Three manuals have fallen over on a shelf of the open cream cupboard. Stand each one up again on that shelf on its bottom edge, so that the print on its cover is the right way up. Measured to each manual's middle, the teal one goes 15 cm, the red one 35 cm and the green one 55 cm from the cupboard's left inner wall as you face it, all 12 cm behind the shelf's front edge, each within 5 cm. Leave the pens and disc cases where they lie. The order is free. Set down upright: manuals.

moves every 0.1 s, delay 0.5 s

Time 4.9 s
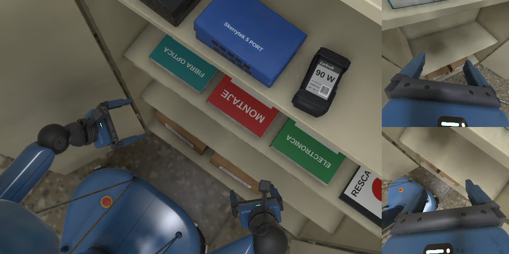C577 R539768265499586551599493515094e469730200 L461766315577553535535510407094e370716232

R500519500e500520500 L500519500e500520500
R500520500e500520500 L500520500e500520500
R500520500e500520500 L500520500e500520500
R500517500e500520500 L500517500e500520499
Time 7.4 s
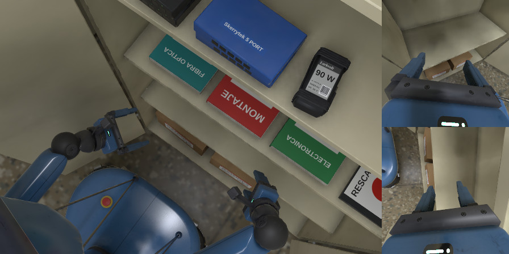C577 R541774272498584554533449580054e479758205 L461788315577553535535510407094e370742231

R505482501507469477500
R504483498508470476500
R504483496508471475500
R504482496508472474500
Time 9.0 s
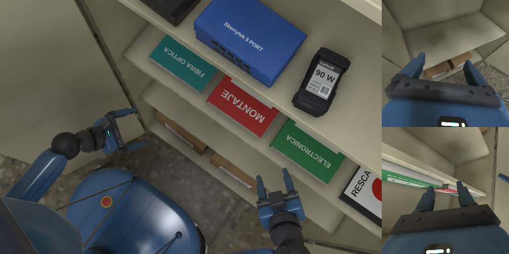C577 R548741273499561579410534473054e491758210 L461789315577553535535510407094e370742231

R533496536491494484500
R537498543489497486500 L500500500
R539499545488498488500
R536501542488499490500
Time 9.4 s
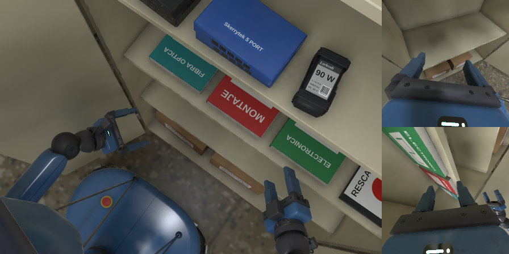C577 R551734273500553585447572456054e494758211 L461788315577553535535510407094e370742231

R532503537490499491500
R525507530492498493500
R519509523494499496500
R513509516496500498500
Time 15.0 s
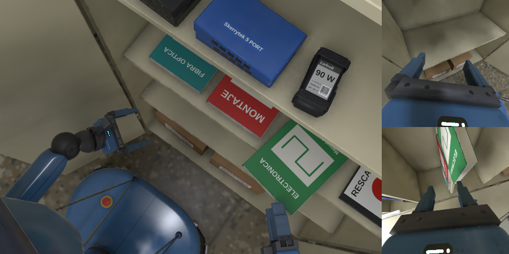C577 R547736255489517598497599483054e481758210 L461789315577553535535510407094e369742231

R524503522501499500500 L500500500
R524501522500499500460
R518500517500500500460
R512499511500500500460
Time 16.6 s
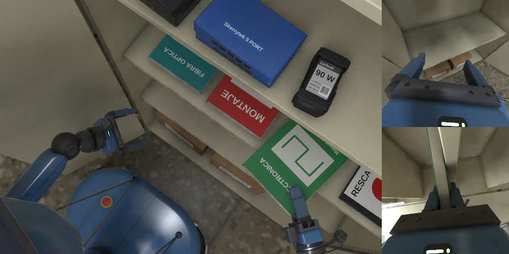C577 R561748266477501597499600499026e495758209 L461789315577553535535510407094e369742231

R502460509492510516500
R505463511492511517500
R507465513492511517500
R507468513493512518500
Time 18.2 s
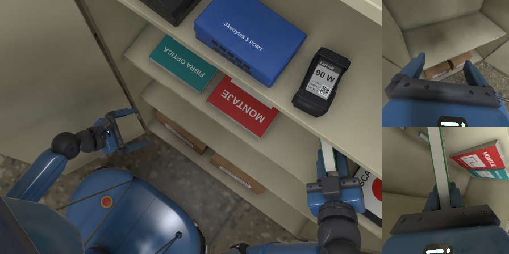C577 R571700282516545588410543494026e529747221 L461789315577553535535510407094e369742231

R507505505504511511500
R505505505503507507500
R504503504502503503500
R502501502
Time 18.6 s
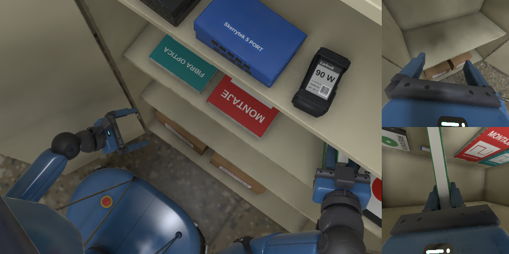C577 R575699284525549584403516520026e532745225 L461789315577553535535510407094e369742231

hold
hold
hold
R499497500502500499500
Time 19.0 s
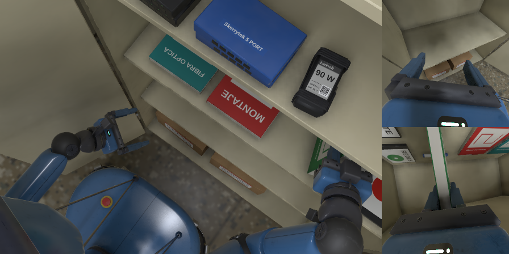C577 R578702287530550581406500535026e530745226 L461789315577553535535510407094e369742231

R499498500
R499501499
R499503499
R500503499
R499503500
R499504500
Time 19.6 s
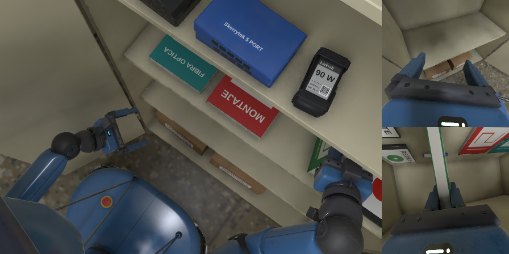C577 R578702287530549582406500535026e529746226 L461789315577553535535510407094e369742231

R500498500500500500500
hold
hold
hold
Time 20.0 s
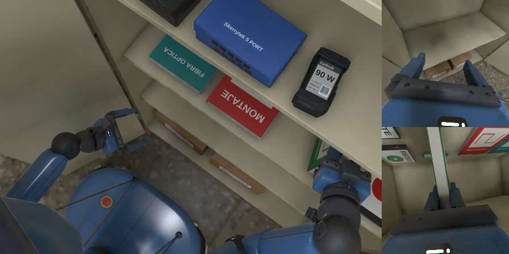C577 R578704287530548582406500535026e528747226 L461789315577553535535510407094e369742231

hold
hold
R500499500499500501528
hold
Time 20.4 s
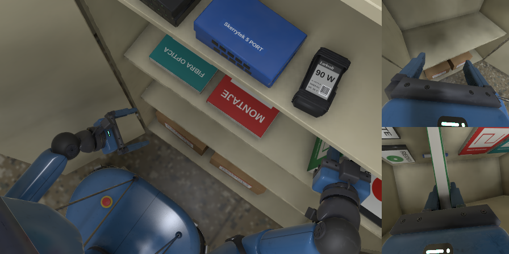C577 R578704287530548582406500535026e527747225 L461789315577553535535510407094e369742231

R499500499
hold
hold
hold
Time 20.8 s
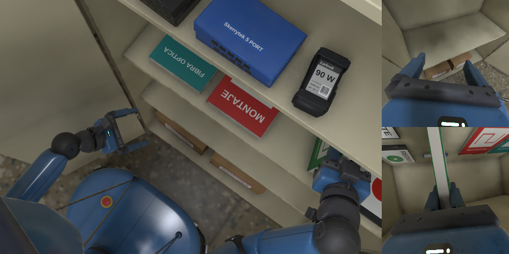C577 R578704287530549582406500535026e527747225 L461789315577553535535510407094e369742231

hold
hold
R498503495501500499500
R496507489503500498500
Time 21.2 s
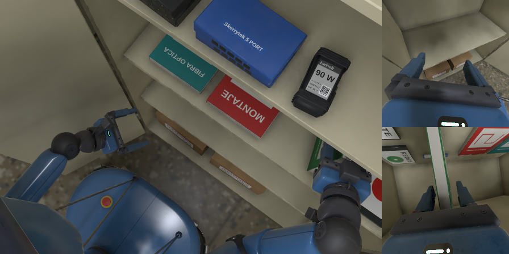C577 R578704287530549582406500535054e528746226 L461789315577553535535510407094e369742231

R493513481506500498500
R490519474509500497500
R489525471511500496500
R488529472511500496500
R483533477509497496500
R476534485506493496500
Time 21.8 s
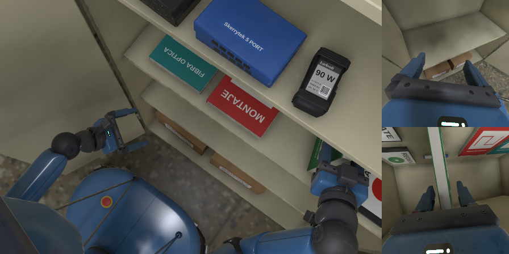C577 R578705285531547583406500535054e525748223 L461789315577553535535510407094e369742231

R464533498501487497500
R453531509496481498500
R446531516492477498500
R445529518491476497500
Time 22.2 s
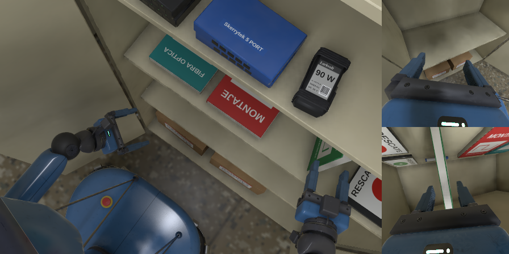C577 R573716273533533589406500535054e502757212 L461789315577553535535510407094e369742231

R447524519493476493500
R450519519496477488500
R456511520500479480500
R462504522505480473500
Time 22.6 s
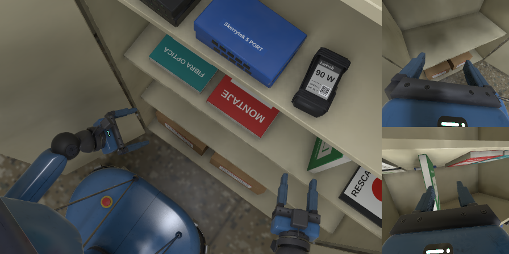C577 R557730271517529594401504517054e481758208 L461789315577553535535510407094e369742231

R465500522509481469500
R466498522511481468500
R467497522512482468500
R468497523512483468500
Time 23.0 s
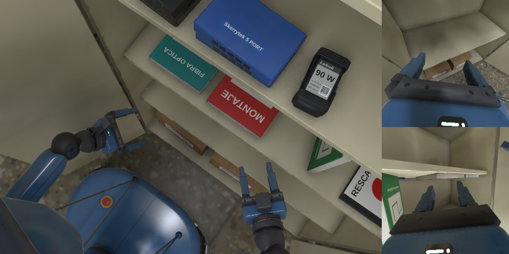C577 R534741279488538592403515481054e474757205 L461789315577553535535510407094e369742231

R474497524511484469500
R482496526507487472500
R500494531500494478500
R518493534494500483500
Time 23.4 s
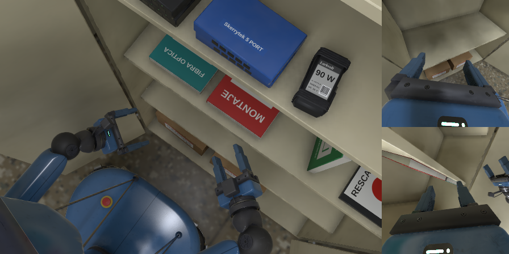C577 R518742289478536591428557460054e469756199 L461789315577553535535510407094e369742231

R531492536489504487500
R537491538486507489500
R540490538485509490500
R541490538486509490500
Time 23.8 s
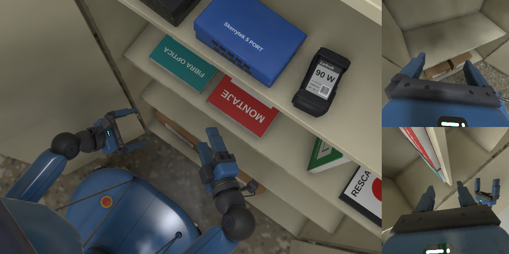C577 R507741300472534590471586458054e473756195 L461789315577553535535510407094e369742231

R538492536487507490500
R532497532489505492500
R525503527492502494500
R519508522494499496500
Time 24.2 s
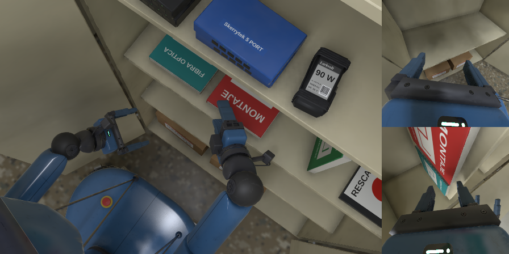C577 R519738315485552584488584446054e491758215 L461789315577553535535510407094e369742231

R513508515496499498500
R508506509498499499500
R504503504
hold
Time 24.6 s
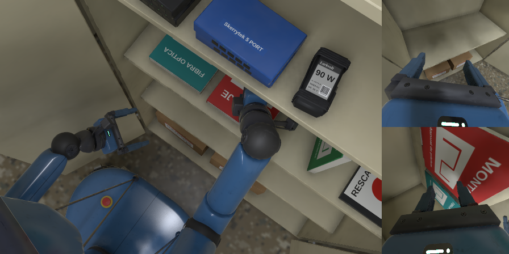C577 R535735331501569573493573432054e505751239 L461789315577553535535510407094e369742231

hold
hold
R500502500
R500506500
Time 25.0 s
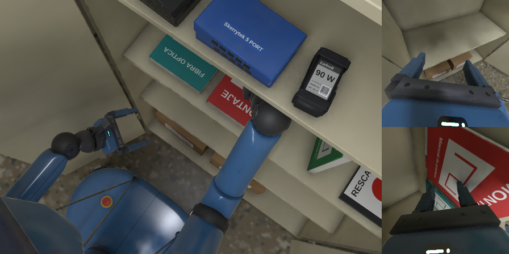C577 R541738338503573568496568427054e509747246 L461789315577553535535510407094e369742231

R500508500
R499507500
R498507498
R496506493499501500500
R493505486499503500500
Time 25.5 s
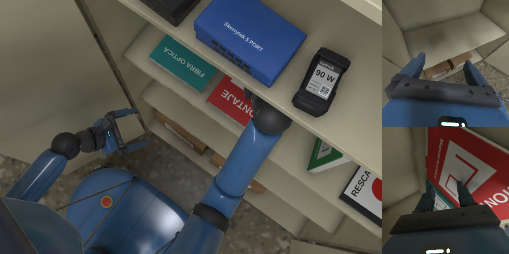C577 R542739339503573568497568427054e509747246 L461789315577553535535510407094e369742231

R490505478499504500500
R488505473499504501500
R487505470499505501500
R486505470499505500500
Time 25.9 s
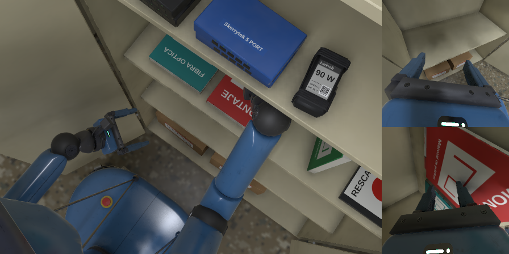C577 R542740338504572569497569428052e508748245 L461788315577553535535510407094e369742231

R486504470499504500500
R488504475499503500500
R491504482499503500500
R495504489
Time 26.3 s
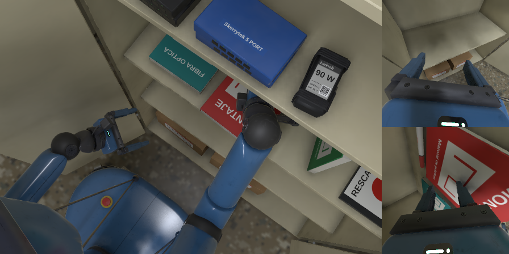C577 R537740330507573568493569428052e504751239 L461789315577553535535510407094e369742231

hold
R499504499
hold
hold
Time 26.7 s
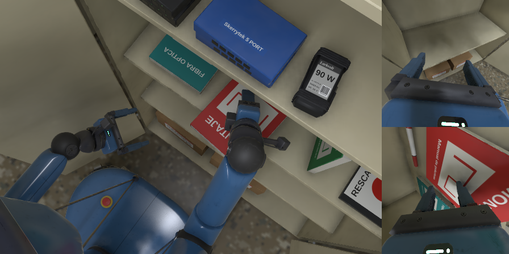C577 R532740318512573568488569428052e498755230 L461789315577553535535510407094e369742231

R499499499500499501500
R500493497501498501500
R501486490507496501500
R502483482513493501500
R503488475516490501500
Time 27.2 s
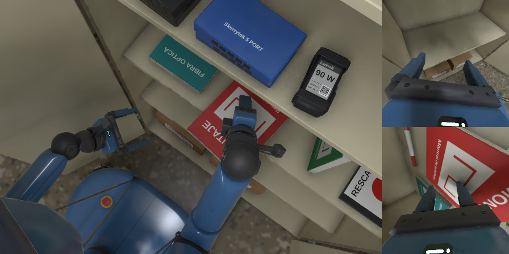C577 R531740315513573567487569429052e497755228 L461789315577553535535510407094e369742231

R504495470517489501500
R504498470517490502500
R504499471517490502500
R504499471516490501500
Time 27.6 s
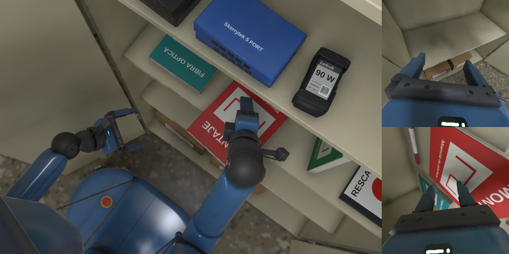C577 R531736312509568573489573433054e497756226 L461789315577553535535510407094e369742231

R504499470516490501500
R504499468517489502500
R504498467518489502500
R503498472515491501500
